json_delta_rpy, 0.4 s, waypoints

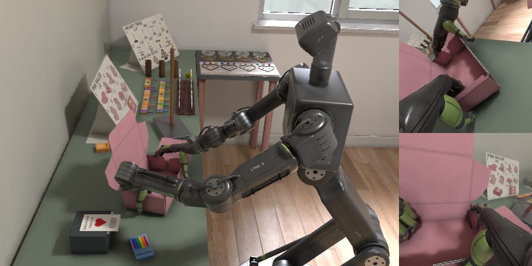R 502 -5 849, 36 30 -89, 80 -58 13, 96, tips 15 -36 106, 21 129 108, 3 131 108, -12 131 105, -30 125 84. L 565 162 808, 6 -1 -100, 14 99 0, 32, tips 15 -23 124, 21 -70 126, 4 -71 125, -12 -71 121, -27 -73 109. Base. Camera 263 1307 1755, 9 -87 -49, -99 -12 4

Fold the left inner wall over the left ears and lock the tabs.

{"right": {"position": {"x": -3.4, "y": -8.9, "z": -12.8}, "rotation": {"roll": -4.8, "pitch": -6.0, "yaw": 1.0}, "thumb": {"thumb_x": 0.0, "thumb_y": 0.0, "thumb_z": -1.0}, "index": {"index_x": -9.0, "index_y": 4.7, "index_z": -4.7}, "middle": {"middle_x": 8.0, "middle_y": -5.0, "middle_z": 2.0}, "ring": {"ring_x": 0.1, "ring_y": -0.8, "ring_z": -0.2}, "little": {"little_x": 0.1, "little_y": 0.0, "little_z": -0.2}}, "left": {"position": {"x": 0.3, "y": -0.3, "z": -2.1}, "grip": 0.32, "thumb": {"thumb_x": 0.1, "thumb_y": -0.4, "thumb_z": -0.1}, "index": {"index_x": 0.1, "index_y": 1.7, "index_z": -0.3}, "middle": {"middle_x": 0.1, "middle_y": 0.2, "middle_z": -0.1}, "ring": {"ring_x": 0.1, "ring_y": 0.5, "ring_z": 0.2}, "little": {"little_x": 0.0, "little_y": -0.2, "little_z": 0.0}}, "base": {"forward": 0.0, "left": -0.1, "turn_left": 0.0}}
